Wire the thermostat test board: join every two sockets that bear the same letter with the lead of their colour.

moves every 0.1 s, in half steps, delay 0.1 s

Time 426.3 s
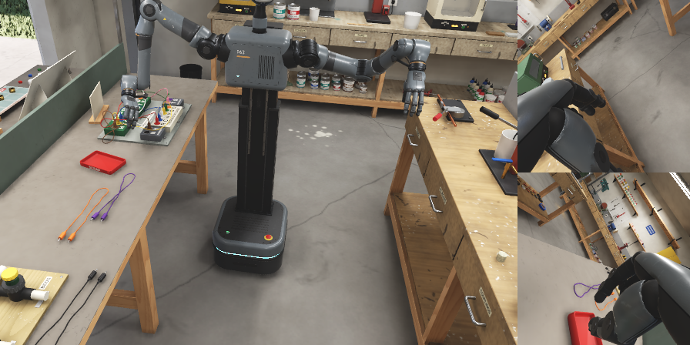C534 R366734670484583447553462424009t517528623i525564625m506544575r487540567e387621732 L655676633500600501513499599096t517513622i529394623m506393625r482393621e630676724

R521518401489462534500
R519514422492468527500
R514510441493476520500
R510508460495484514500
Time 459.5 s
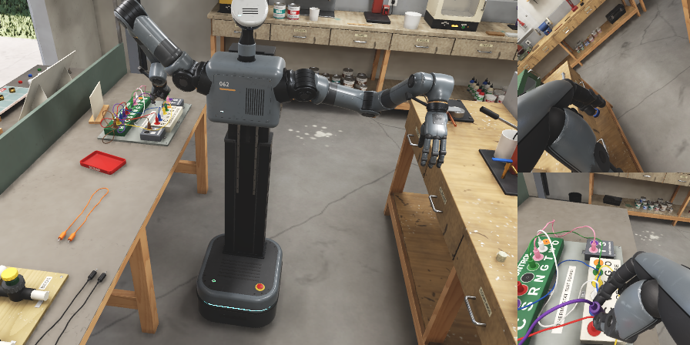C534 R384720715454589508539512591000t514536623i524558625m506545563r486543556e389602641 L644676543500600501513499599096t517513622i529394623m506393625r482393621e618676634

Rt505507498i499493497
hold
hold
hold
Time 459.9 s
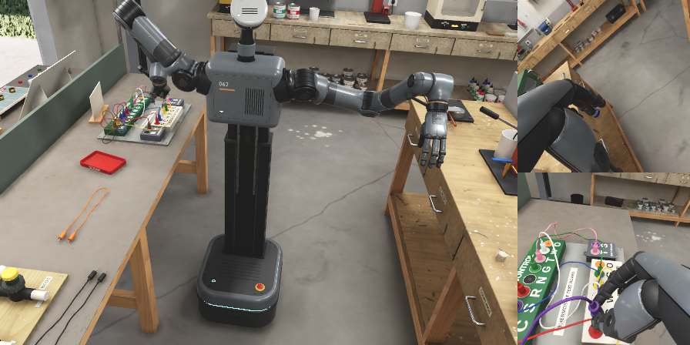C534 R384719715454589508539511592001t516534623i525559625m506545563r486543556e389603641 L643676543500600501513499599096t517513622i529394623m506393625r482393621e618676634

R500502500
hold
R502500501
hold
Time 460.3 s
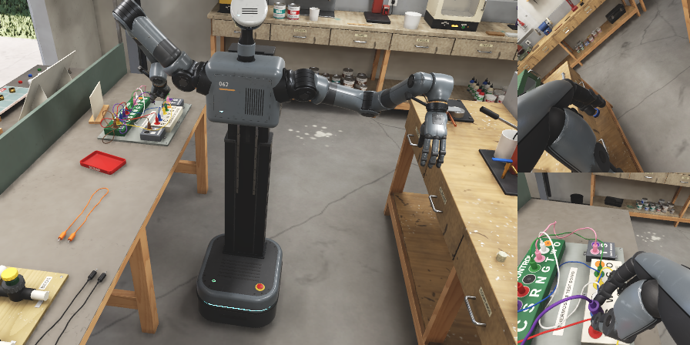C534 R384720715454589508539511592001t516534623i525559625m506545563r486543556e388603641 L643676543501600501513499599096t517513622i529394623m506393625r482393621e618676634

hold
B499500500
B492500500
B480500500
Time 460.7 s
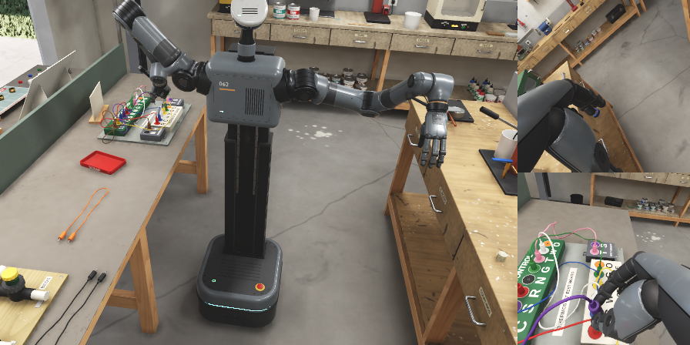C534 R384720716454589508539511592001t516534623i525559625m506545563r486543556e388603641 L643676543500600501513499599096t517513622i529394623m506393625r482393621e618676634

B465500500
R502502511 B453500500
B445500500
B440500499
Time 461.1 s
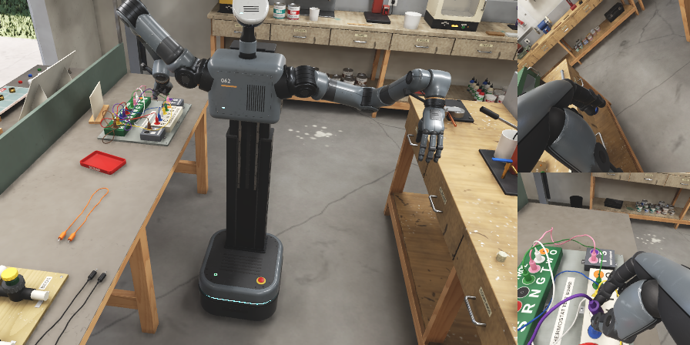C534 R386719728454589509539511592001t516534623i525559625m506545563r486543556e390603654 L645676555501600501513499599096t517513622i529394623m506393625r482393621e620676647

Rt501508498 B440500499
B445500499
B453500500
B463500500
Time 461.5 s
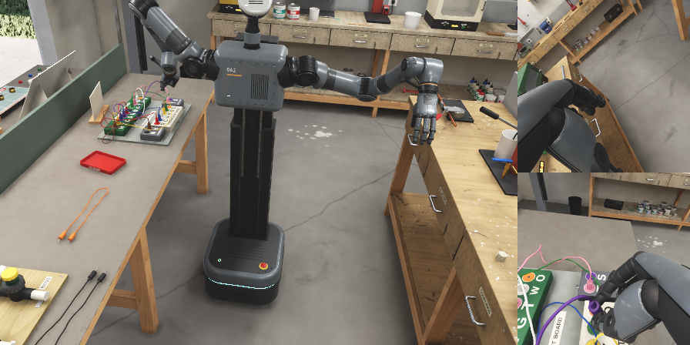C534 R389720754454589508539512591001t515534623i525559624m506545563r486543556e394603679 L648676582500600500513500599096t517513622i529394623m506393625r482393621e623676672

B476500500
hold
hold
hold
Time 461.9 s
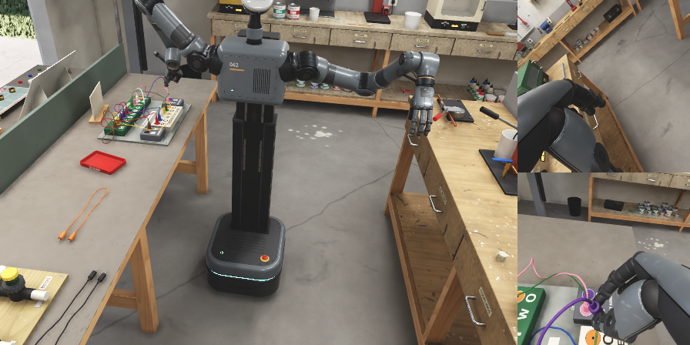C534 R391720766454589508539512591001t515534623i525559624m506545563r486543556e395603691 L650676594500600500513500599096t517513622i529394623m506393625r482393621e624676683

hold
hold
hold
hold
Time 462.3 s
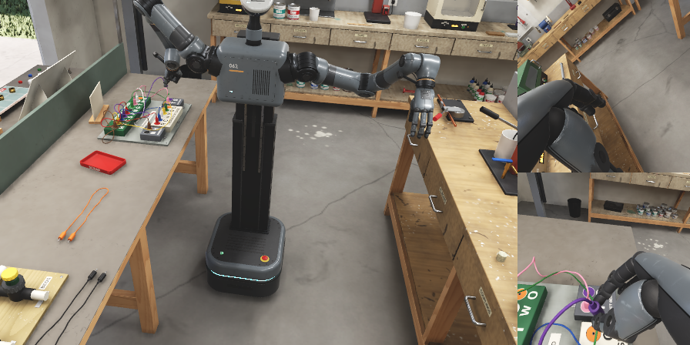C534 R391720764454589509539511591001t515534623i525559624m506545563r486543556e395603690 L649676591501600501513499599096t517513622i529394623m506393625r482393621e624676683

hold
hold
hold
hold
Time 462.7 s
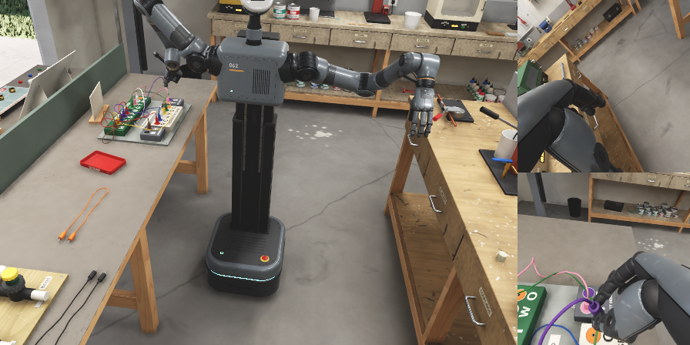C534 R391720764454589508539511591001t515534623i525559624m506545563r486543556e395603690 L650676592501600501513499599096t517513622i529394623m506393625r482393621e624676683

R504506528501490508500e469534512
R507512555502480514500e434580525
R509518572503472520500t503510497e413626540
R509522582502466524500t503509497i499493498
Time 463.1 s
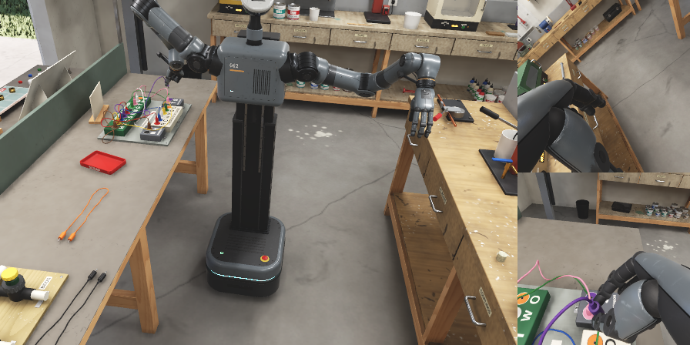C534 R391721770449586506532513594001t515534623i525559624m506545563r486543556e388611693 L650676592500600501513499599096t517513622i529394623m506393625r482393621e624676683

R511528588499464524500t503511496i499490497e447682585
R512536594496462525500t503513496i499488496e486674606
R519546592496466525500t503514496i499486495e522644618
R517562560498476519500t504515495i499484494e535602591
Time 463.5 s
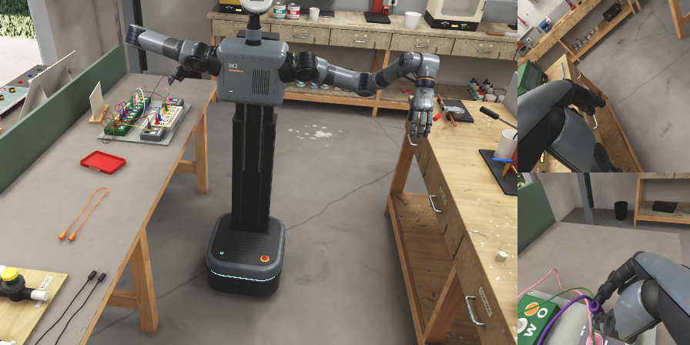C534 R393727788436576489504517598000t515535623i525559625m506545563r486543556e377646709 L649676592501600501513499599096t517513622i529394623m506393625r482393621e624676683

R510568530499490512500t504517494i498483493e527570550
R500560507
R496546499502500501500t505517494
R497522500
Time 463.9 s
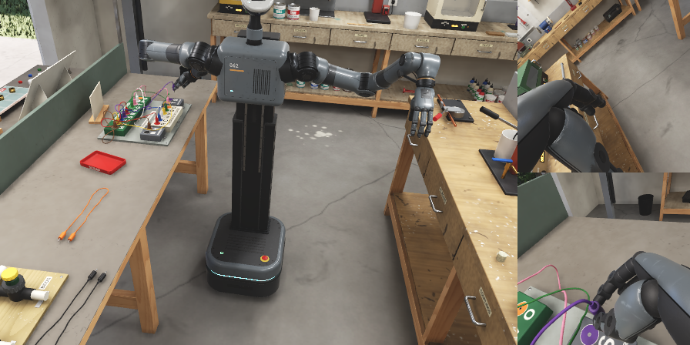C534 R396740796430569480492519598000t514536623i525559625m506545563r486543556e383664723 L650676592500600501513499599096t517513622i529394623m506393625r482393621e624676683

Rt505511497i499488496
Rt505507498i500493497
R500500500
hold
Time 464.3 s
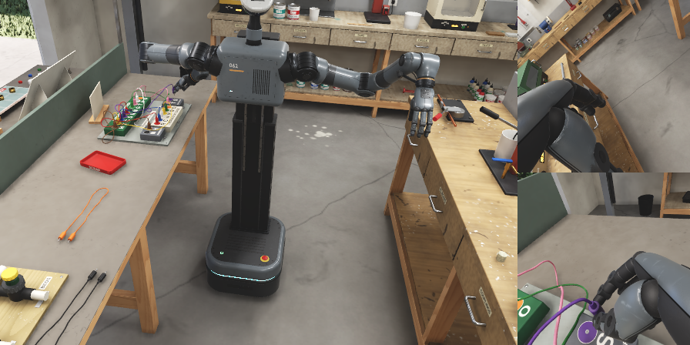C534 R395743796430569481492519598000t515535623i525559625m506545563r486543556e383665723 L650676592500600501513499599096t517513622i529394623m506393625r482393621e624676683

Ri499492498
R498500499
R495502496
R495502494497500500500
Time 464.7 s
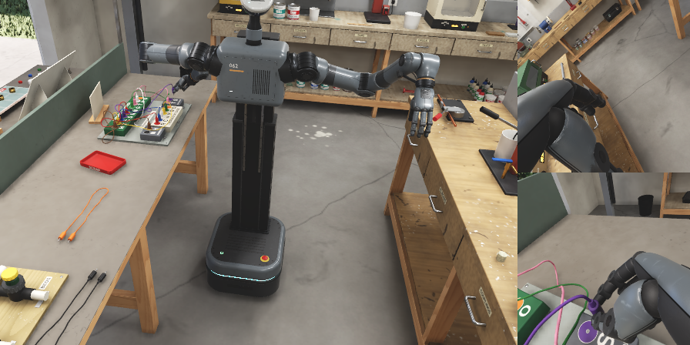C534 R395743796430569481492518598001t516535623i525560625m506545563r486543556e383665723 L650676592501600501513499599096t517513622i529394623m506393625r482393621e624676683

R493502492496500502500
R492504491
R490504493496500502500
R492504494t501508498
